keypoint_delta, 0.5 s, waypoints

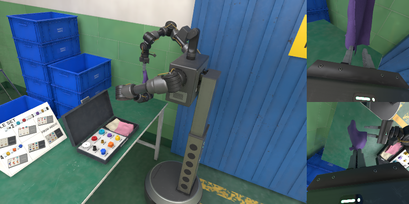R -30 654 1710, 0 100 0, 32 0 -95, 2. L 9 857 1664, -5 37 93, 100 0 5, 28. Base. Camera 1845, 4 50 87, 100 -8 0

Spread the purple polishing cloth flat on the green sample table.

R500500500502500496499500505 L500500500472501498528501501 B500500500
